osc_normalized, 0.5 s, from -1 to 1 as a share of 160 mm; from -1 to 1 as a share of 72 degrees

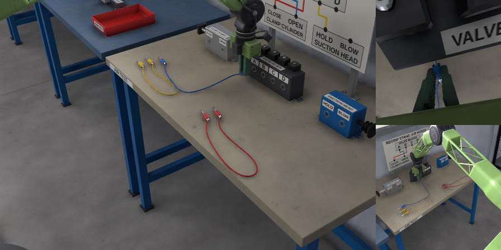R 1058 -142 33, -1 0 -100, 0 -100 0, 13. Base. Camera 179 -1289 853, 40 71 -58, 85 -52 -5

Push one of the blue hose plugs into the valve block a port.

[0.077, 0.002, 0.001, 0.000, 0.000, 0.000, 1.00, 0.000, 0.000, 0.000]
